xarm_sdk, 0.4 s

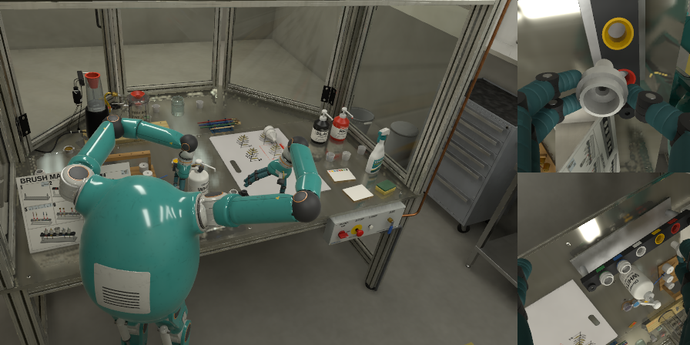R 244 -381 342, 4 41 -91, -20 90 39, 126, tips 0 -75 146, 12 74 147, -12 74 147. L 330 -24 190, -7 15 -99, -93 -36 1, 34, tips 0 26 145, 12 -26 146, -12 -25 146. Base. Camera -1041 -424 1334, 81 5 -58, 13 -99 11
right.set_servo_cartesian([243.6, -380.7, 342.4, 156.7, 6.9, -170.4])
right.set_gripper_position(850)
right.move_thumb(0.0, -74.9, 145.6)
right.move_index(11.5, 73.7, 146.7)
right.move_middle(-11.5, 73.7, 146.7)
left.set_servo_cartesian([329.5, -24.1, 189.6, 179.6, 9.5, -68.9])
left.set_gripper_position(230)
left.move_thumb(0.0, 25.7, 144.7)
left.move_index(11.5, -26.2, 145.8)
left.move_middle(-11.5, -24.7, 145.7)
base.move(0.0, 0.0, 0.0)

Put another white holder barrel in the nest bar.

right.set_servo_cartesian([243.7, -380.3, 342.6, 156.7, 6.9, -170.4])
right.move_index(11.5, 73.6, 146.8)
right.move_middle(-11.5, 73.6, 146.8)
left.set_servo_cartesian([327.8, -28.5, 189.8, 179.4, 9.4, -68.8])
left.set_gripper_position(130)
left.move_thumb(0.0, -1.3, 133.7)
left.move_index(11.5, -3.2, 137.8)
left.move_middle(-11.5, -4.6, 138.7)
base.move(0.0, -0.1, 0.0)
